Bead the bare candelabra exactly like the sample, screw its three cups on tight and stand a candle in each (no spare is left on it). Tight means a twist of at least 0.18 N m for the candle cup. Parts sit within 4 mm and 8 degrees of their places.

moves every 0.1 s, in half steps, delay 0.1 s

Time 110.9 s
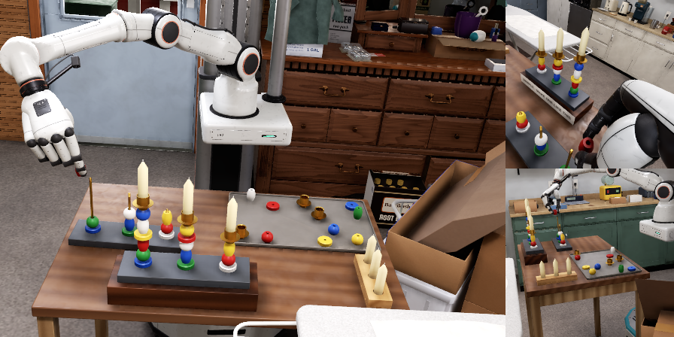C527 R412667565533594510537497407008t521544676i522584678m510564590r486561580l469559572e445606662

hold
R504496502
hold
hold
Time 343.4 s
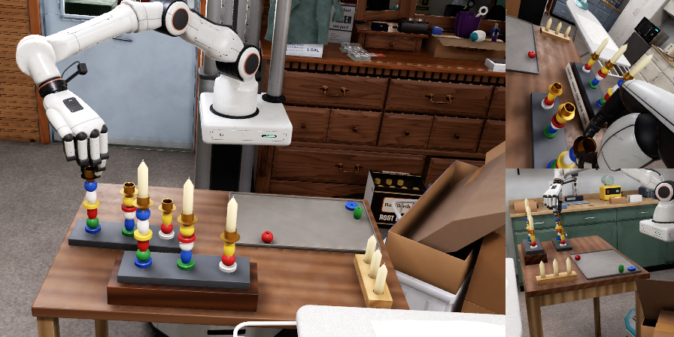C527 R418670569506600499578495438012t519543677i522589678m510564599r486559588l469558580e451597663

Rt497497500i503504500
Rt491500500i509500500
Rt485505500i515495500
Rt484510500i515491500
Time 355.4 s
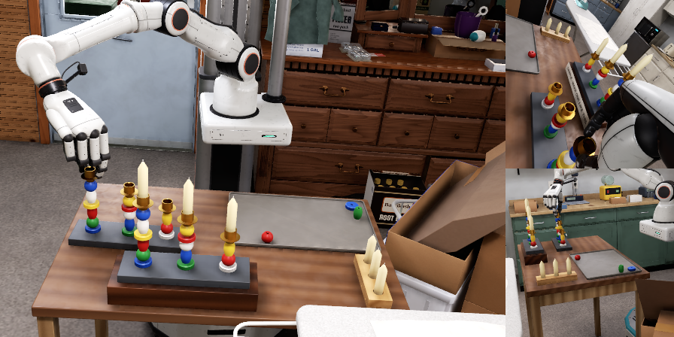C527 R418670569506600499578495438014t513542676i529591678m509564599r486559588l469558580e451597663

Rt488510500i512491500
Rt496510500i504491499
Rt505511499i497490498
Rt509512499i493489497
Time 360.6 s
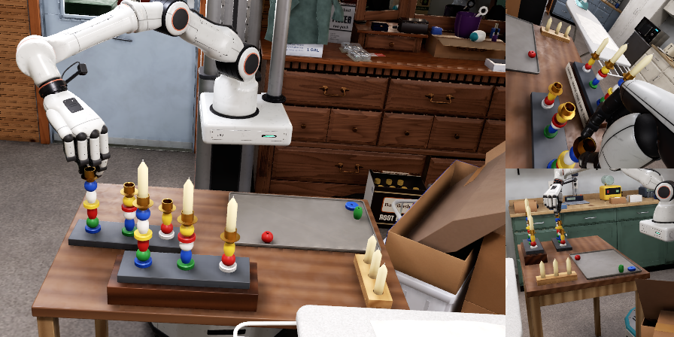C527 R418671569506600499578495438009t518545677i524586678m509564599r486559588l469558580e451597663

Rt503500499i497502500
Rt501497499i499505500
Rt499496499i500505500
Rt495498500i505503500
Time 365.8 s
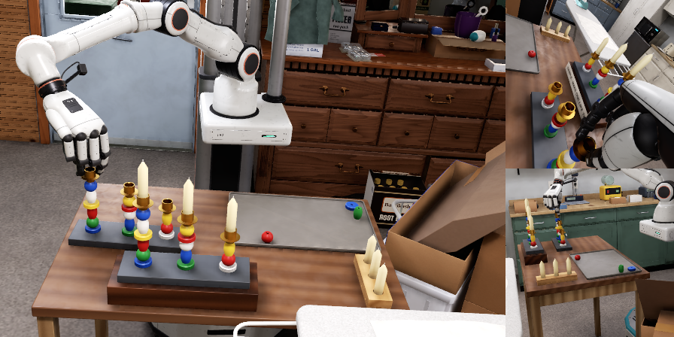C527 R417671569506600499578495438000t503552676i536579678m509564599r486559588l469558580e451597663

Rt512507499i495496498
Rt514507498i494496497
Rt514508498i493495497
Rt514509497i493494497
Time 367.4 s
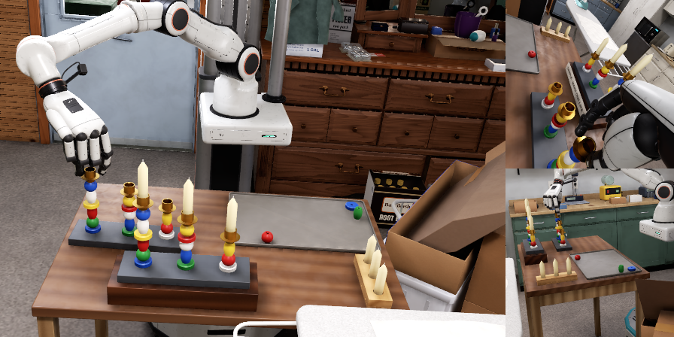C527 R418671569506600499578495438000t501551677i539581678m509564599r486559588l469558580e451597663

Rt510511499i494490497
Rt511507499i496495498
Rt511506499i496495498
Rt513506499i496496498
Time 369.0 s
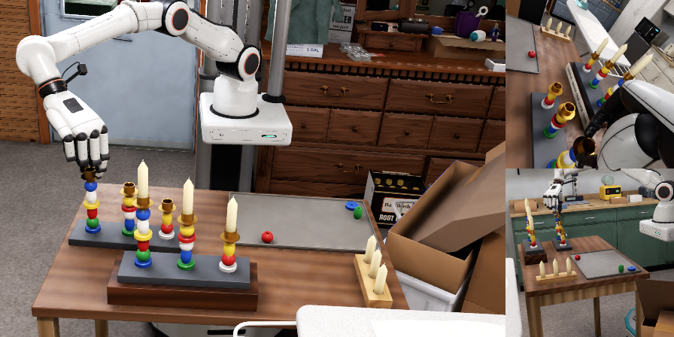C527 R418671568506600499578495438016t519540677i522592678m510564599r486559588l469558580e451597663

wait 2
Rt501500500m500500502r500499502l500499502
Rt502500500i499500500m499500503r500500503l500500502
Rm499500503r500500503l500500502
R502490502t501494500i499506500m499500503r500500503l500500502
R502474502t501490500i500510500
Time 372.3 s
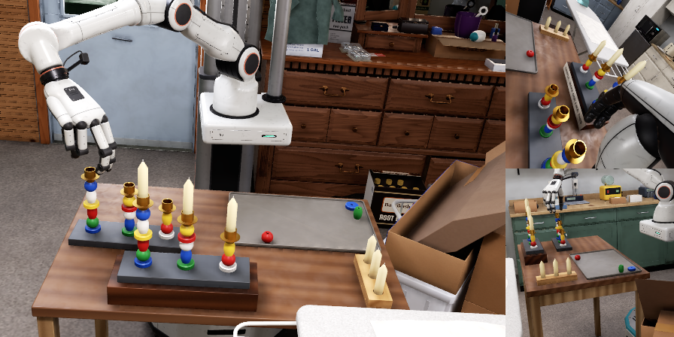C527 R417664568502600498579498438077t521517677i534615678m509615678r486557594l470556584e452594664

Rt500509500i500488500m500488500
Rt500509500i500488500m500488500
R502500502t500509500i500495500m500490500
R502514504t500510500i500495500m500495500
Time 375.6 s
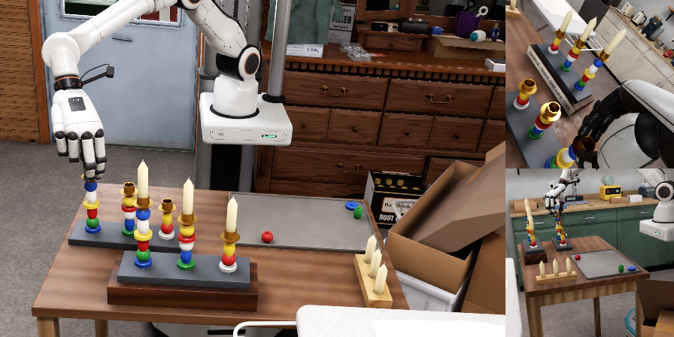C527 R417671568502600497543497410019t520547676i534585678m509590679r486560580l469560572e460579673

R502504502500520502500
R502504502502522500500
R502504500502522500500
R502504502500520502500
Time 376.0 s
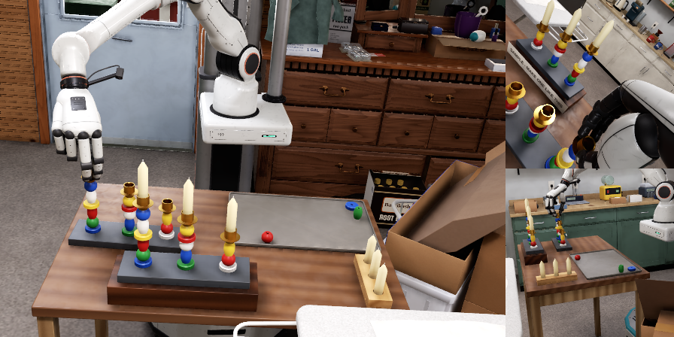C527 R417671568501600497527497404019t520547676i534585678m509590679r486560580l469560572e463575676

R502504502500520502500
R500504502500522500500
R500504500502522500500
R500504500502522500500
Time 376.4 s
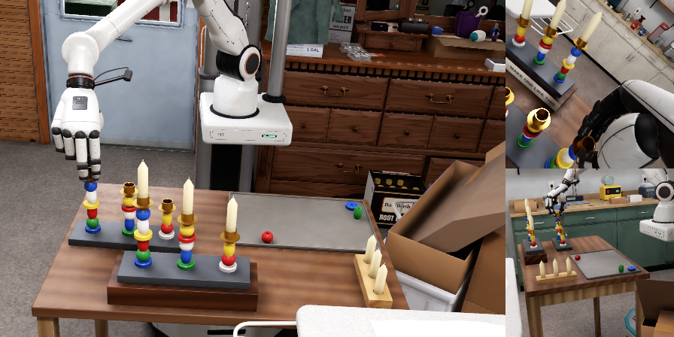C527 R417671568501600497514497401019t519547676i534585678m509590679r486560580l469560572e466572678

R500504502500522500500
R500504502500522502500
R500504500502522502500t507527491i497486495m499483494r500502499
R500502500502522500500
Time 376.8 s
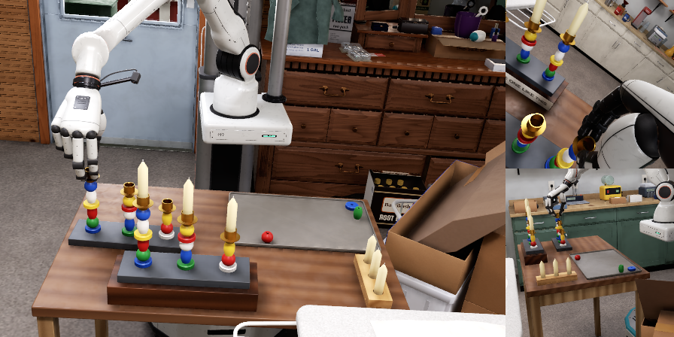C527 R418671568500600497498497400019t519546676i534584678m509590679r486560580l469560572e470570680

R500502502500520500500
R500502502500516500500
R500502500500510500500
R500502500502508500500
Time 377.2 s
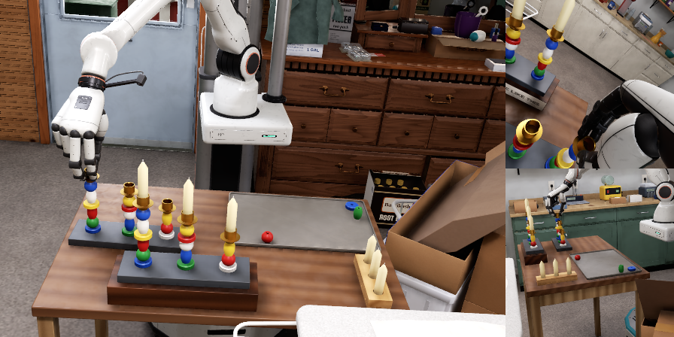C527 R418671568500600496487496401019t519546676i534584678m509590679r486561579l469560572e471568681

R500502502502508500500
R500502502500510500500
R500502502500508500500
hold
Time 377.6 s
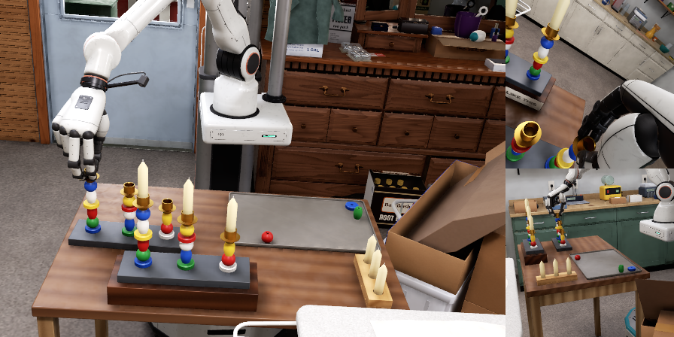C527 R418671568499600497482497402019t519546676i534584678m509590679r486561579l469560572e472568681

Rt509527491
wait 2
Rt506520494i498490496m500488495
R500500502t502506499i499497499m500496499
R500498502t500499500i500501500m500501500
Rt500498500i500502500m500501500
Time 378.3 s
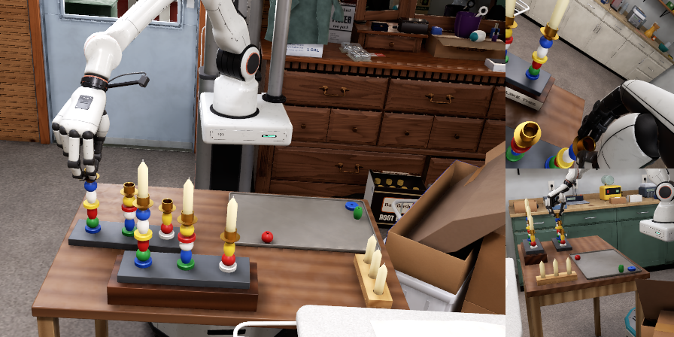C527 R418671568499600497482497402021t519545677i534585678m509591679r486561579l469560572e472568681

R500496502t500498500i500502500m500502500
R500496502500502500500t500498500i500503500m500503500
R500494502t501494500i500508500m500506500r500499502l500499502
R502490502t502492500i500510500m500507499r500498506l500498505
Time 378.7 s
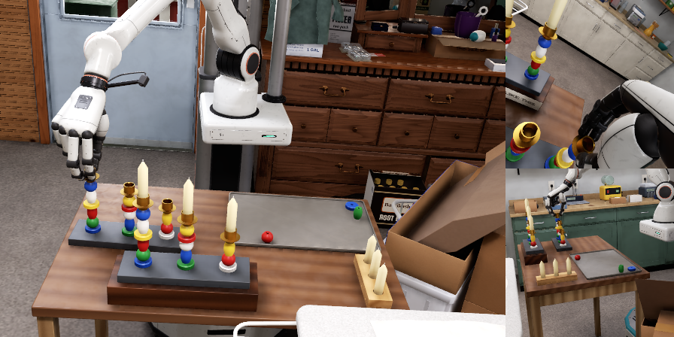C527 R417671568500600497481497402031t519541677i534591678m509595679r486561580l469559573e473568681

R504472502m500504499r500495507l501496506
R512454501m500501499r500498508l501499506
R542450501500498500500t501499500l501499503
R574466500r500501505l500500502
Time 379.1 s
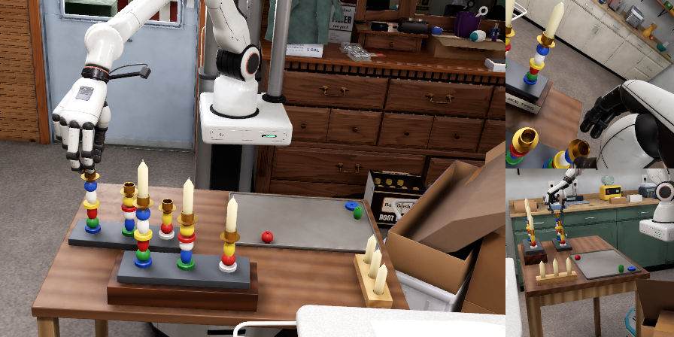C527 R421663568500600497482497402040t520536677i534597678m509598678r486558589l469557579e476565684

R589506500502496500500r500499504l500500502
R585540500r500500503l500500502
R564550501500496498500r500500502l501500502
R542536503r500500502l501500502
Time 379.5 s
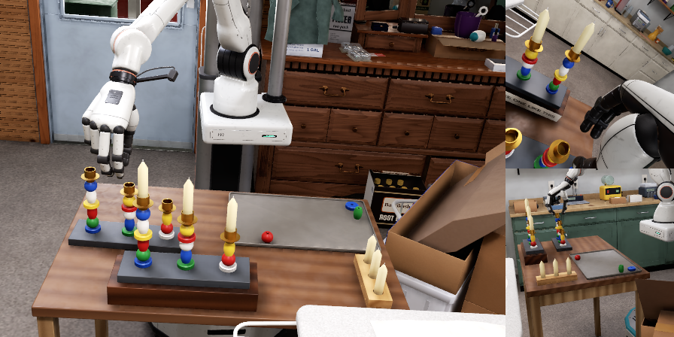C527 R439669568500600498484498401040t521536677i534597678m509598678r486558593l469556582e482563685

R520520502500498500500l501500502
hold
Rl500499502
hold
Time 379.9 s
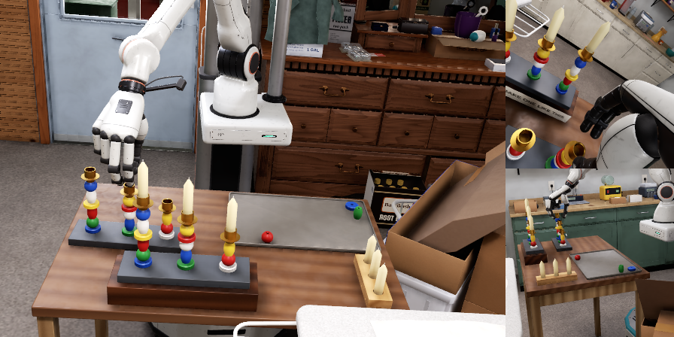C527 R441672568500600498485498401040t521536677i534597678m509598678r486557594l470556584e482563685

hold
hold
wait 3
R499516506
R499534506500498500500
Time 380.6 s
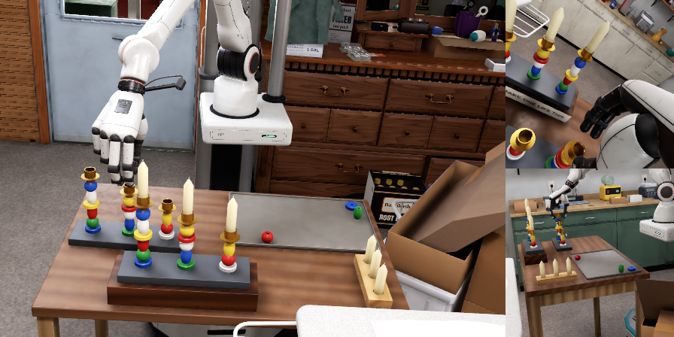C527 R441673568500600498485498401040t521536677i534597678m509598678r486557594l469555585e482563684

R500540504
R502532502
R502516504
hold
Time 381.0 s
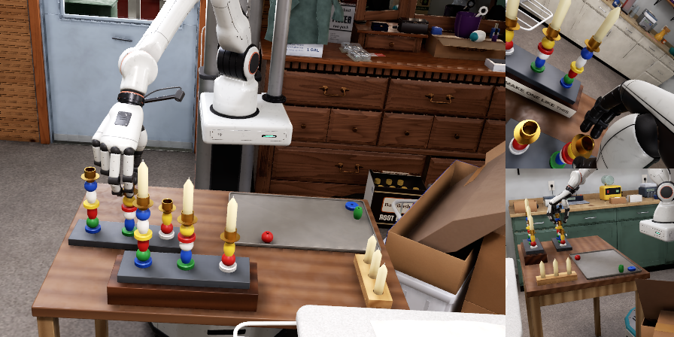C527 R441680569500600498486498401040t521536677i534597678m509598678r486557594l469555585e480565682

hold
hold
Rt500503500i500497500m500497500
Rt500509500i500491500m500492500
Rt500512500i500488500m500488500
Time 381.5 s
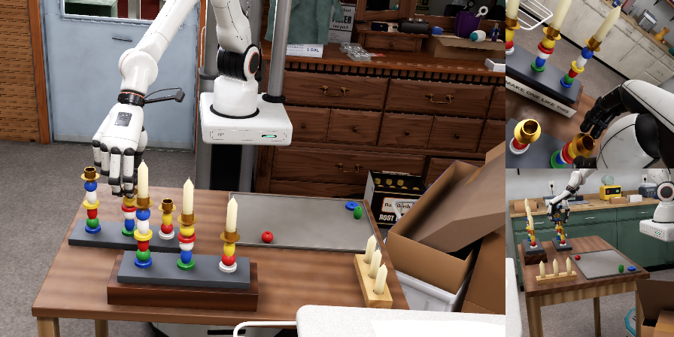C527 R441680569500600498485498401034t521539677i534594678m509595678r486557594l469555585e480565682

Rt500512500i500488500m500488500
Rt500506500i500494500m500494500
Rt500499499i500499499m500492498
Rt501507498i499495498m499493497r500500499
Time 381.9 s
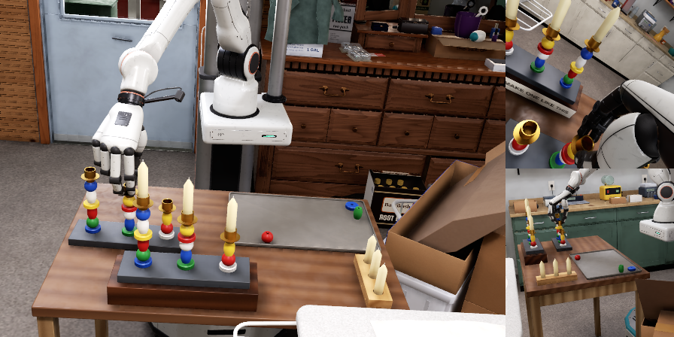C527 R441680568500600498485498401022t521545677i534586679m509590680r486557594l469555585e481565682

Rt502517495i498490497m499489495r500500496l501501497
Rt503528491i497485495m499485493l501501496
R502500504t503529490i497484495m499483493r500500496
Rr500500496l501501496
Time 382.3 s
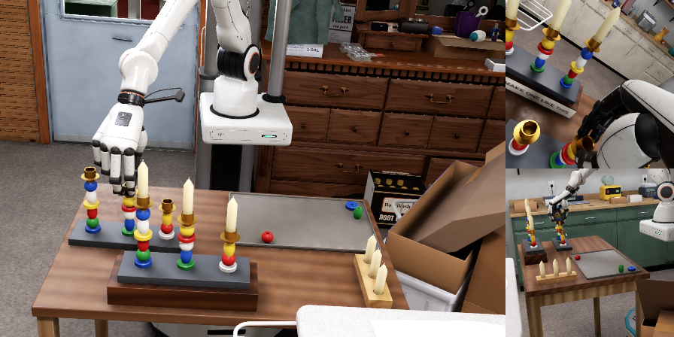C527 R441680568499600497486497401019t521546677i534585679m509589679r486557590l470556581e481565682

R502504504500508500500r500500496
R502508504500516500500r500500496l501501497
R502508504502520498500r499501496l500501497
R502508504502522498500
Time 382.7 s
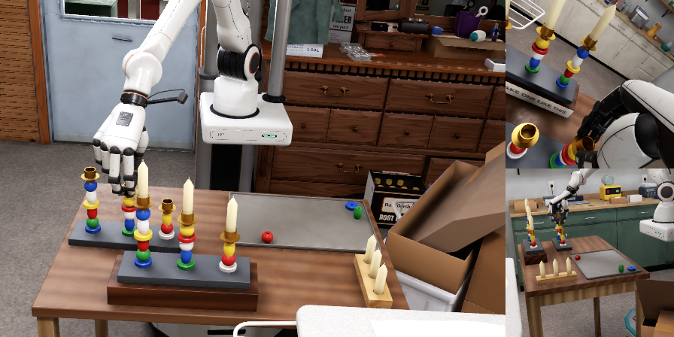C527 R441680568500600497474497403019t520546677i534584679m509589679r486558585l470558576e482564683

R502508504502522500500r500501496l500501497
R502508504502522500500
R502508504502522500500r500501497l500501497
R502508504502520498500
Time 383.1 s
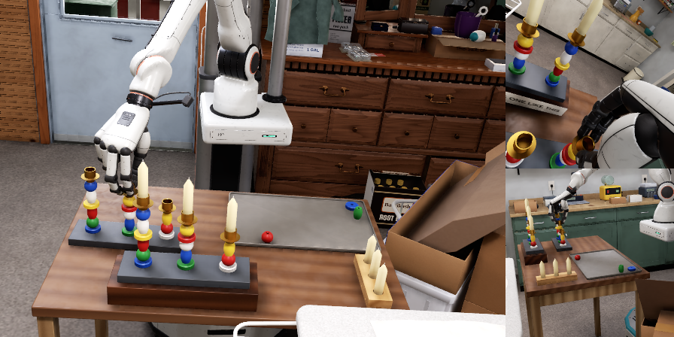C527 R441680568499600497459496409019t519546676i534584679m509589679r486559581l469559573e484563683

R502508504502520498500m499483492r499502498
R502508504502522500500
R502508504502516500500
R500506504502510498500
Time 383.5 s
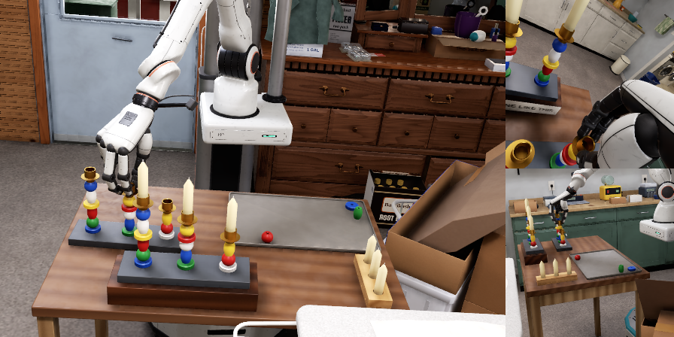C527 R441680568498600497449496414019t518547676i534584679m509590679r486560580l469559573e486563683

R500506504502508498500t507528491m499483493r500501499
R500506504502510500500
R500506504502510500500
R500506504502508498500
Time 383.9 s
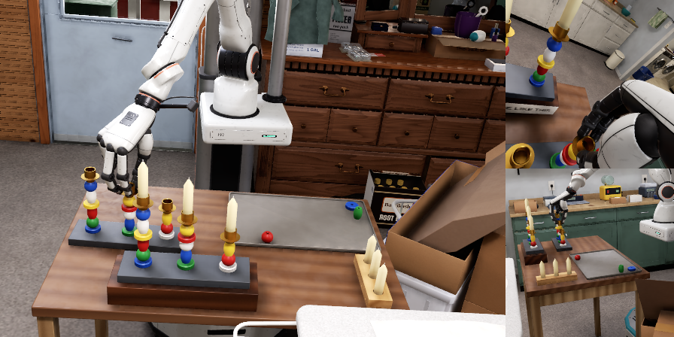C527 R441680568498600497444497417019t519547676i534584679m509590679r486561579l469559572e486563682

R500506504502508498500
R500506504502508500500t508528491
R500506504500508500500
R500506504500510498500
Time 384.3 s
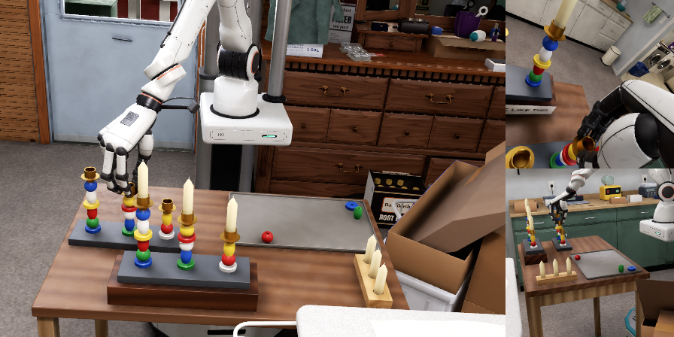C527 R441680568498600497441496420019t519547676i534584679m509590679r486561579l469559572e487563682

R500506504502510498500
R500506504502508500500
R500506504500508500500
R500506504500510498500t509528490
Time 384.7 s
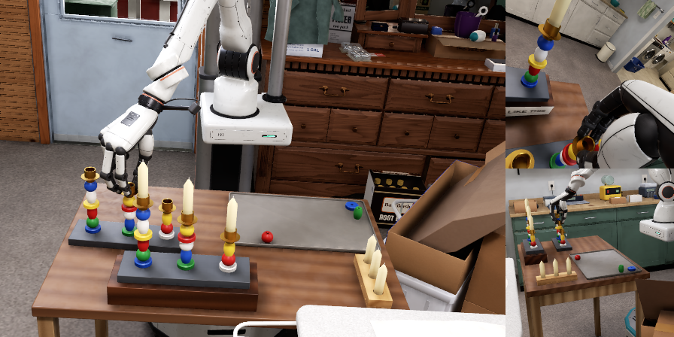C527 R441680568498600497436496423019t519547676i534584679m509590679r486561579l469559572e487563682

R500506502502510498500
R500506502502508500500
R500506504500508500500
R500506504500510498500
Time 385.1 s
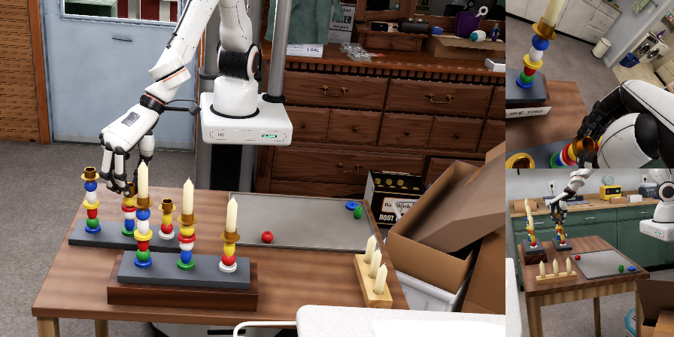C527 R441680568498600497432497426019t519547676i534584679m509590679r486561579l469559572e488564681

R500506502502516498500
R500506502502518500500
R502506502500516500500
R502506502500512498500
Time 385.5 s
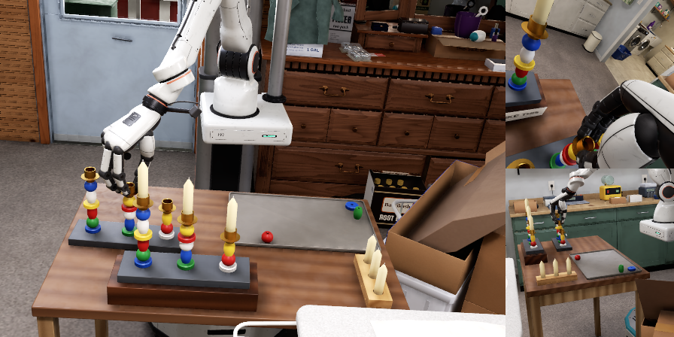C527 R441680568498600497425497434019t519547676i534584679m509590679r486561579l469559572e488564680

R500506502502510498500t510528491i496485494
R500506502502510500500
R500506504500510500500
R500506504500508498500
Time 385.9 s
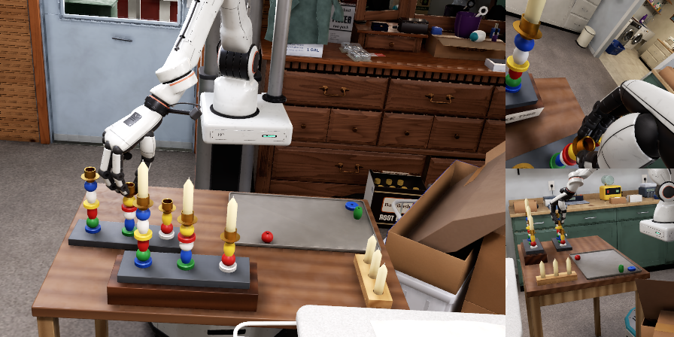C527 R441680568498600497422497438019t519547676i534584679m508590679r486561579l469559572e489565679

R500506504502508498500
R500506504502510498500
R502506504500510500500
R500498502500498500500
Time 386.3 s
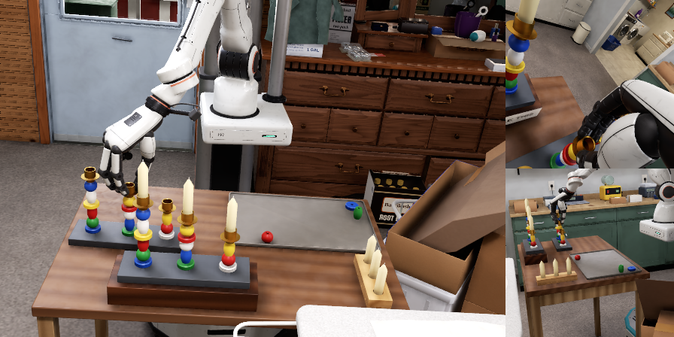C527 R441680568497600498419497441019t519547676i534584679m508590679r486561579l469559572e489565678

hold
hold
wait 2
Rt506517495i498490497m500489496
R500496502t501503499i500498499m500498499
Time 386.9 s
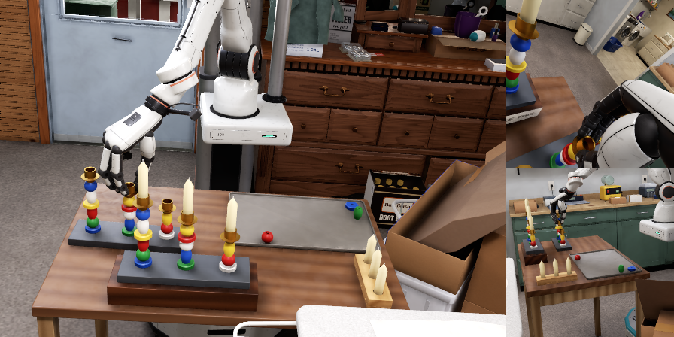C527 R441680568498600498420497440019t520546676i534584679m508589679r486561579l469559572e489565679

R500494502t500499500i500501500m500501500
Rt500498500i500502500m500502500
R500492502t501498500i500503500m500503500
R500490502t501498500i500503500m500503500
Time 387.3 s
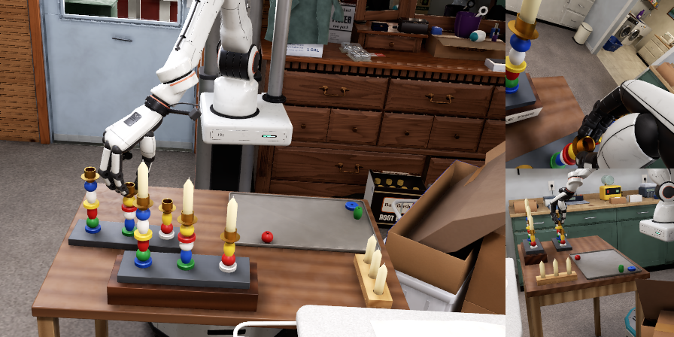C527 R441680568498600498420498440024t520544677i534586679m508592680r486561579l469559572e489565679

Rt501493500i500509500m500506499r500499502l501498503
R502494502t501492500i500510500m500507499r500499505l501497504
R502480502m500504499r500496507l501497508
R502458502r500498508l500498507
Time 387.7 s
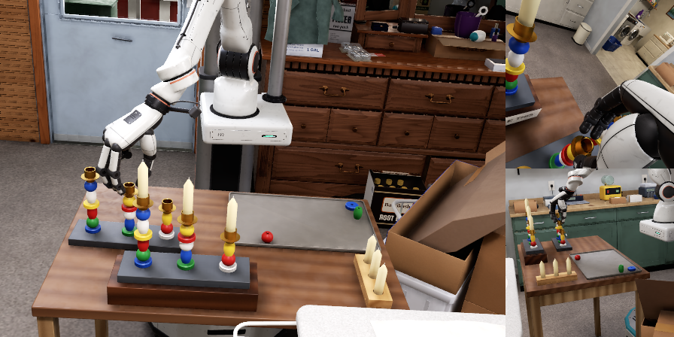C527 R441678568498600498420497440040t521536677i534597679m508598678r486559584l470556577e489564680

R514434502500498500500r500500506
R532428502500496500500r500500506
R558468501500494500500r500500503l501500503
R579520499502492500500r500500503
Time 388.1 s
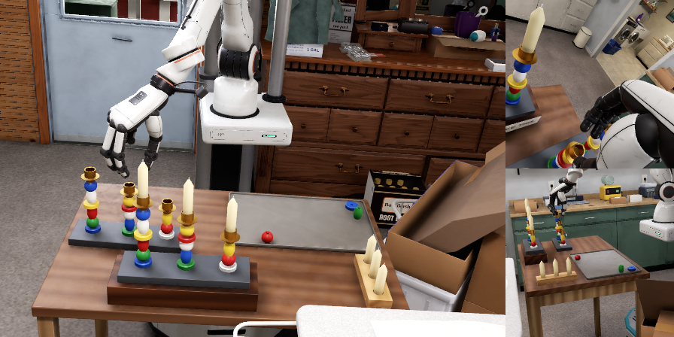C527 R448666568498600497422497438041t521535677i534598679m508598678r486557592l469555582e493561685

R579558499502492500500r500500502
R566568500500494500500
R548560501500496498500
R534542502500496498500
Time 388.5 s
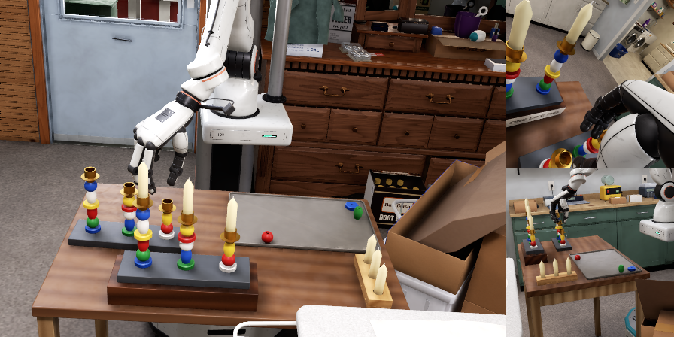C527 R463679567498600498424497435041t521535677i534598679m508598678r486557594l470555584e496563681

R518520502
hold
R500498504
hold
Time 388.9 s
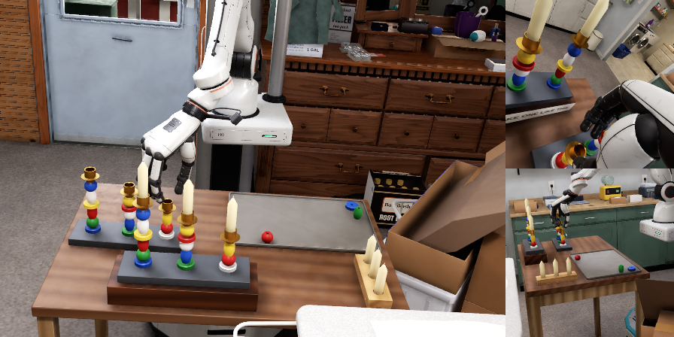C527 R465682568498600498425497434041t521535677i534598679m508598678r486557594l470555584e496563680

hold
hold
R500516504
R499534508500498500500
R499538508
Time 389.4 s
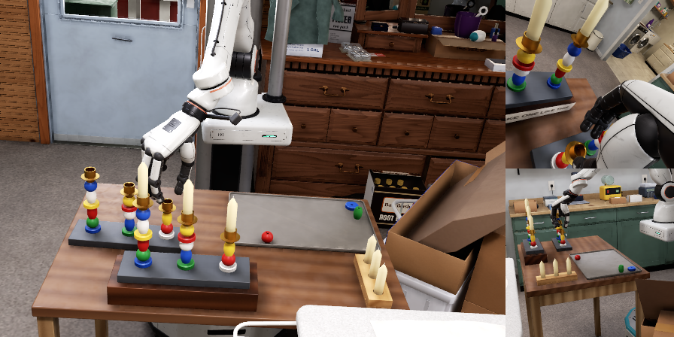C527 R465686568498600499426498433041t521535677i534598679m508598678r486557594l470555584e496564679

R500528504
R500516502
hold
hold
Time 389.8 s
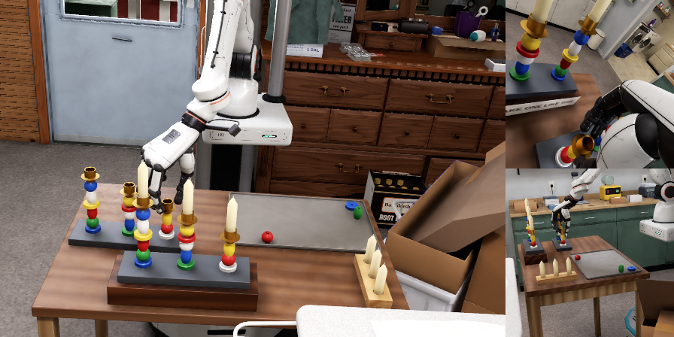C527 R465690568498600498426498433041t521535677i534598679m508598678r486557594l470555584e496565677

hold
Rt500503500i500495499m501496499
Rt500508500i500489499m501491499
Rt500512500i500487500m500487500
Rt500511500i500488500m500488500
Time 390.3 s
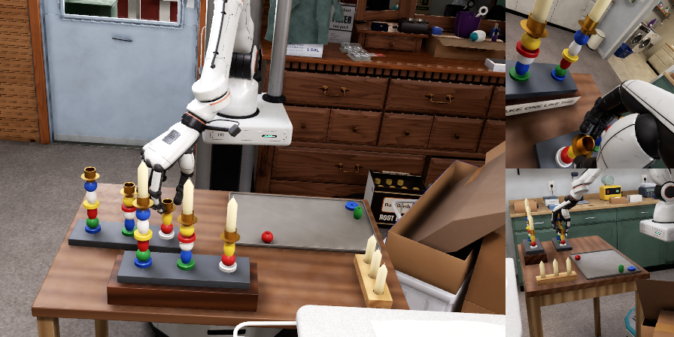C527 R465690568498600498426497433030t521540677i534590678m509593678r486557594l470555584e496565677

Rt500509500i500495500m500501499
Rt501504499i499498499m500495498
Rt502514495i498493497m499490495r500500497l500500497
R500500502t503522492i497487495m499483493r500500496l501500496
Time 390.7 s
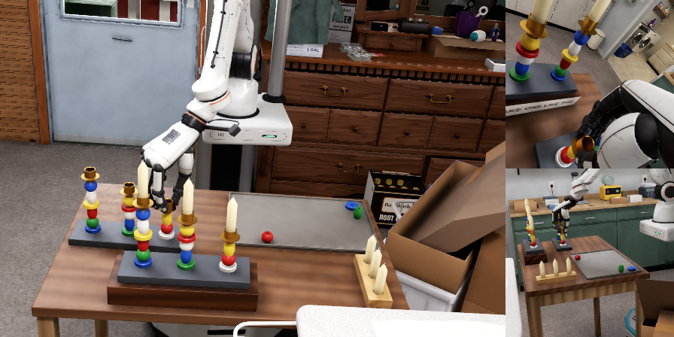C527 R465690568498600498426498433021t521546677i534586678m509591679r486557593l470555584e496565677

R500500502498502500500t503525491i497485495m499483493r500500496l501501496
R502504502498508500500t503526491i497485495m499482493r500500496l501501496
R502506502500516500500r500500496l501501496
R502508502502520500500r500500496
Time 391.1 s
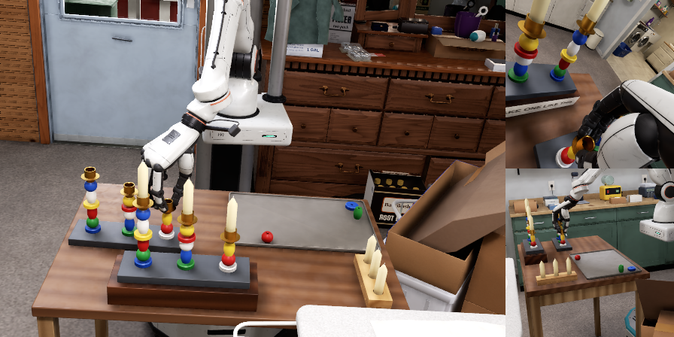C527 R465690568498600497423497436020t520547676i534585678m509590679r486557588l470556579e496566676

R500508502500522500500r499501496l500501497
R500508504500522500500r499501496l500501497
R500508504500522498500
R500508504500522498500t506525492r500501497l500501497
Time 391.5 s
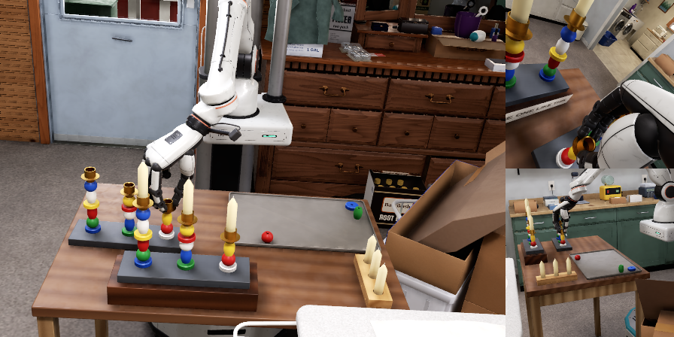C527 R465690568497600498414497449019t519547676i534584678m509590679r486558583l470558575e498567673

R500508504502522500500
R500508504502520500500t507526491m499483493r500502498l500501498
R500508504500522498500
R500508504500522498500
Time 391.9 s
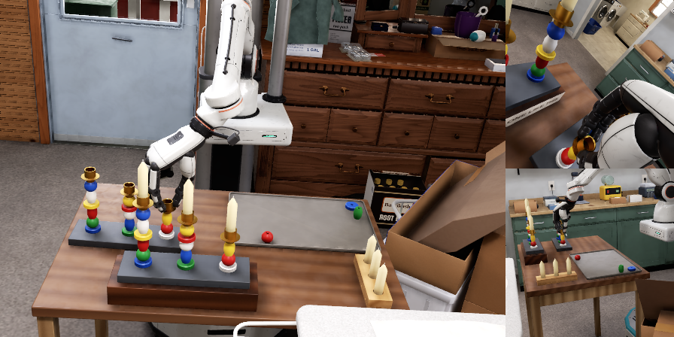C527 R465690568497600499407497463019t519547676i534584678m509590679r486559581l469559572e499569670

R500508504500522500500m499482493r499502498
R500508504500522500500
R500508504500522498500
R500508504500522498500
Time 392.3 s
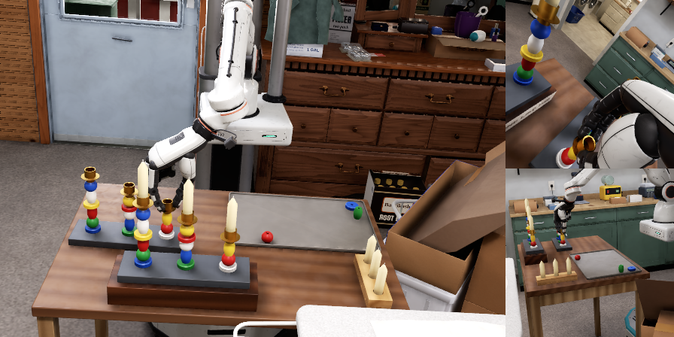C527 R465690568497600499403497478019t518547676i534584678m509590679r485561579l469559572e500572667

R500508504500522498500t509526492m499483493
R500508504500518498500
R500508504500512498500
R502508504500510498500
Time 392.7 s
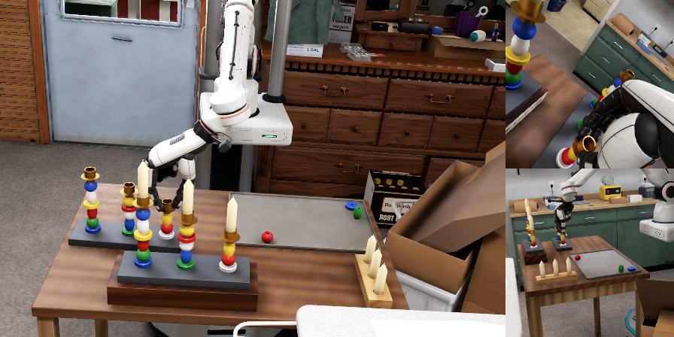C527 R465690568497600499401497490019t518546676i534584678m509590679r485561579l469559572e500574664

R502508504500510500500
R502508504500508500500
R500508504500508498500
R500508504500510498500
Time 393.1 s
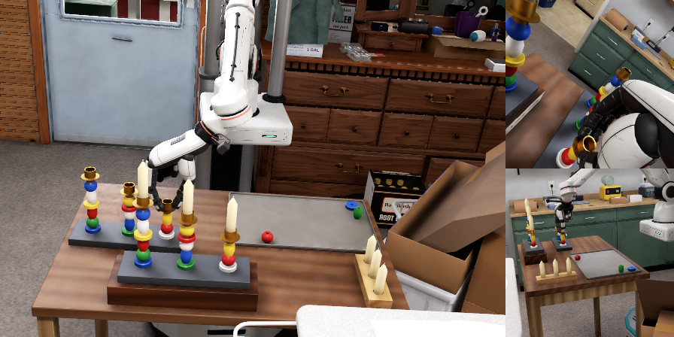C527 R465690568497600499400497495019t518547676i534584678m509590679r485561579l469559572e500575663

R500508504500510498500t511526492i497486495
R502508504500510500500
R502508504500510500500
R500498502500498500500
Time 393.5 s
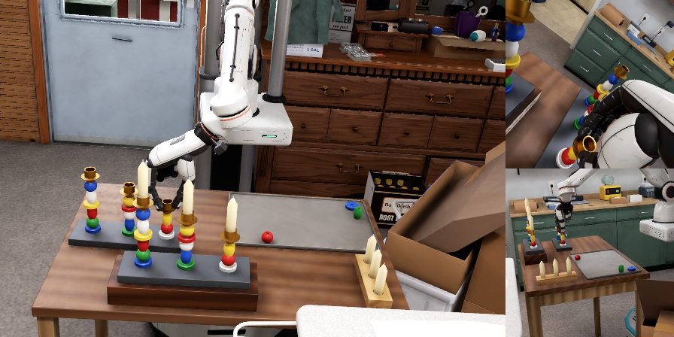C527 R465690568497600500400497501019t518547676i534584678m509590679r485561579l469559572e501576661

R498498502500494498500
hold
Rt511526491m499482492
hold
